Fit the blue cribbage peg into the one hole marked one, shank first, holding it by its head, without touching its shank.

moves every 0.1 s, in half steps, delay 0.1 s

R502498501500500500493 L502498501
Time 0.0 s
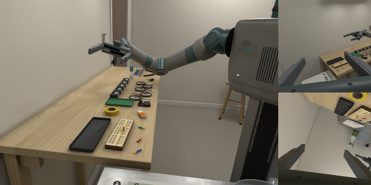C519 R467526444481507402596524483128e540557559 L560512313413507548549501587128e693549285

R502498501504500506500
R502498501510500512494
R505500498517500522500
R507502492523500530493
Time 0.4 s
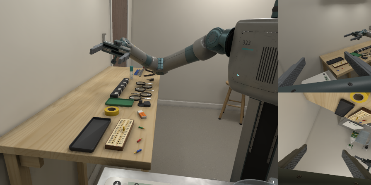C519 R467526444481509402594529484115e539556559 L560512313413507548549501587128e693549285

R512506485530498535500
R514508480531498537494
R517512472533496538500
R521514467533494538493
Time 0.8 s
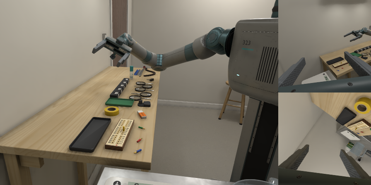C519 R468527441478521405587548491102e537550561 L560512313413507548548501587128e693549285

R523518462533492538500
R526520459533492538494
R528522453533490538500
R530524449533488536493
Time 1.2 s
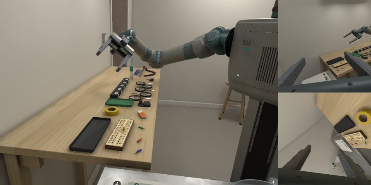C519 R472531435476533409575566505089e533545559 L560512313413507548548501587128e693549285

R534526444534488534500
R535528441534486534494
R537530437534486534500
R537530435534484534493
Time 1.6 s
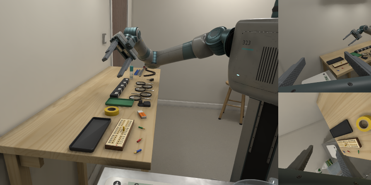C519 R477535425475545414560577523076e525545553 L560512313413507548548501587128e693549285

R538532433535482532500
R538534433535480532494
R539536431535478531500
R540538429535478531493
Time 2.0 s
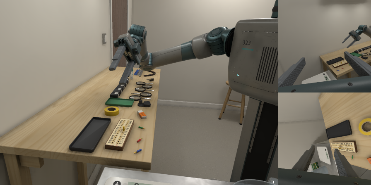C519 R483541414474557422541580544063e516546540 L560512313413507548548501587128e693549285

R541540430536478529500
R541540430534476528494
R540540429535476526500
R540540429535474526493
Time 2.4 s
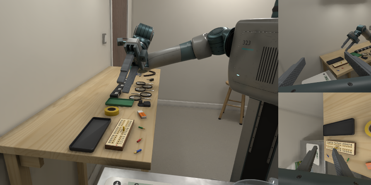C519 R489548402473567431522574563050e508546524 L560512313413507548548501587128e693549285

R539540431536472524500
R538542433534472524494
R535542436534470524500
R534542438535470522493
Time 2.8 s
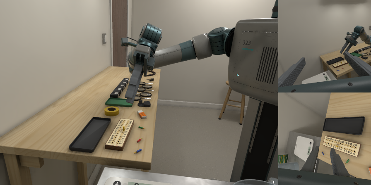C519 R495555391473576441501562579037e501544506 L560512312413507548548501587128e693549285

R533542442535470520500
R532542444536468518494
R528540449534468517500
R525540452534468517493
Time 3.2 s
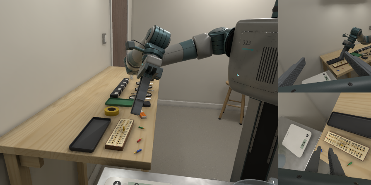C519 R500562381474584452480544588024e498541489 L560512312413507548548501587128e693549285

R523540457533466515500
R521538461534466513500
R517538468534464513500
R514536473534464511500
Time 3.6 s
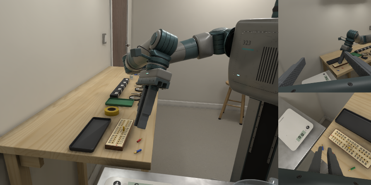C519 R503569373474590464461524589017e497537475 L560512312413507548548501587128e693549285

R510534478531466509500
R508530486529470507500
R503524493524474505500
R501518496518480503500
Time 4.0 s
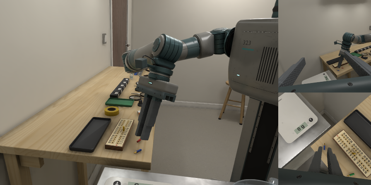C519 R505575369475594476444506582017e497534465 L560512312413507548548501587128e693549285

R500510500512486502500
hold
hold
hold
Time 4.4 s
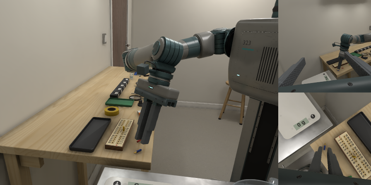C519 R505577369476595481437500578017e498532461 L560512312413507548549501587128e693549285

hold
hold
hold
R502496505
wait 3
R501500503
R500508500
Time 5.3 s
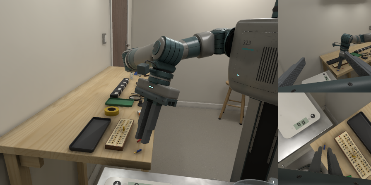C519 R505577369476595481437500578017e498532461 L560512312413507548549501587128e693549285

R498518499
R496528499498500499500e506526500
R496534499
R498530499
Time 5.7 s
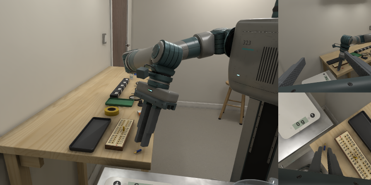C519 R505580369476595481437500578017e498533461 L560512312413507548549501587128e693549285

R498522499
R500514500
hold
hold
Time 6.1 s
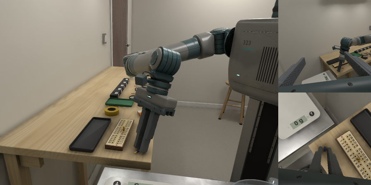C519 R504584368476595480437500578017e499536462 L560512312413507548549501587128e693549285

hold
R501500503500500500483
hold
hold
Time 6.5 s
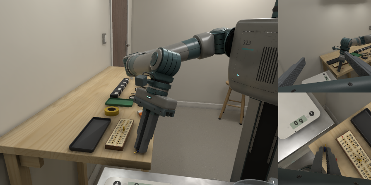C519 R504584368476595480437500578005e499537462 L560512312413507548549501587128e693549285

hold
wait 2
R501488503494504493500
R499476502489508483500
R499464504485512473500
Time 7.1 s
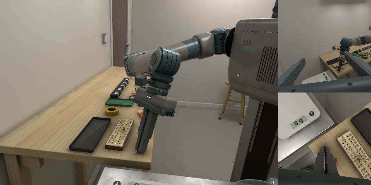C519 R504584368477595479438502578004e499537462 L560512312413507548549501587128e693549285

R497456503482516463500
R497454503481518459500
R494454504482520457500
R492458503485520456500
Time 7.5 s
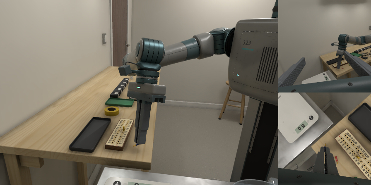C519 R504577368494596472448521582004e498537467 L560512313413507548549501587128e693549285

R489462507487522456500
R489466507489522455500
R486468508491524456500
R486472508494524455500
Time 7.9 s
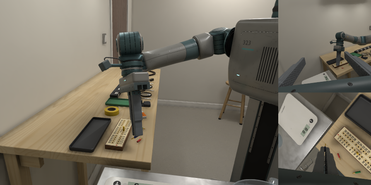C519 R502571369514592464465538586004e498539472 L560512312413507548549501587128e693549285

R484476509495524456500
R482480508497524456500
R482484508498524454500
R482486508500522455500
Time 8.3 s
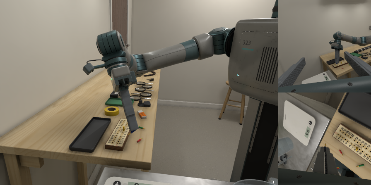C519 R499568370532586459488546588004e498541474 L560512312413507548549501587128e693549285

R482490508502522456500
R481492510502522456500
R479496509504524456500
R479498509504524455500
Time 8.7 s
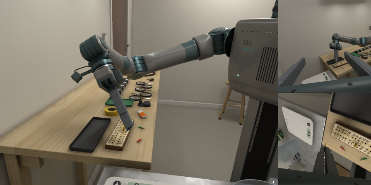C519 R496567371547576455511546588004e499543474 L560512312413507548549501587128e693549285

R480502507504522455500
R481504506506522455500
R481508506506522455500
R481510506508522456500
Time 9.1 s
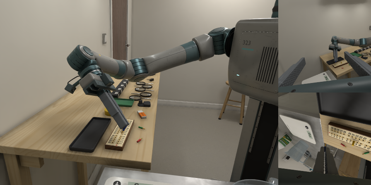C519 R492567372559564450533537587004e500545473 L560512312413507548548501587128e693549286

R483514506509520454500
R483518506509520454500
R485520505507520453500
R486522503507518453500
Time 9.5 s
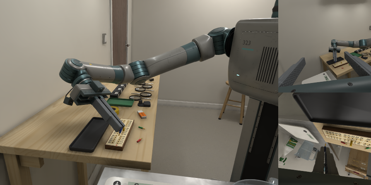C519 R489570372568550446551522583004e501548471 L560512312413507548548501587128e693549286

R489524502506518455500
R490522503508514462500
R494520504506510472500
R497510503504506484500
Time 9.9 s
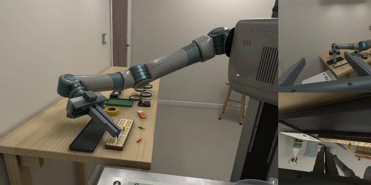C519 R487574372573535441562505578004e503552468 L560512312413507548548501587128e693549286

hold
hold
hold
R503500503
R503502503
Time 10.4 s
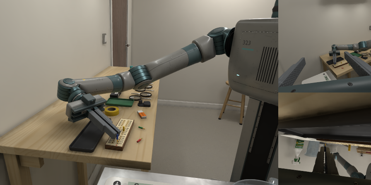C519 R487575372573532440563501577004e504553467 L560512312413507548549501587128e693549286

R503504503
R501504503
R501504503
R502506501
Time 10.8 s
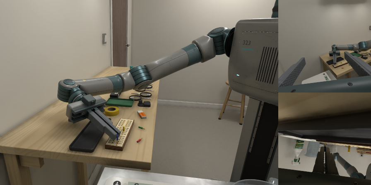C519 R487576372573532440563501577004e504553467 L560512312413507548549501587128e693549286

hold
hold
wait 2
R501504503
R501508503
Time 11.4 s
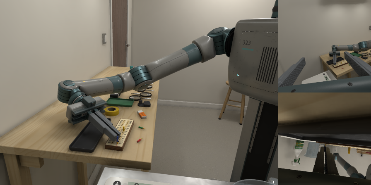C519 R487577372573532440563501577004e504554467 L560512312413507548549501587128e693549286

R503510503
R503508503
hold
R500502504
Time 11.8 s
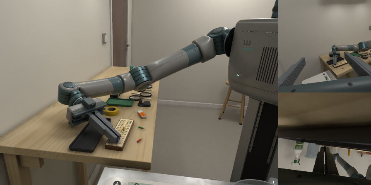C519 R487578372573532440563501577004e504554466 L560512312413507548549501587128e693549286

hold
hold
R501500503500500500500
hold
R501500503500500500513
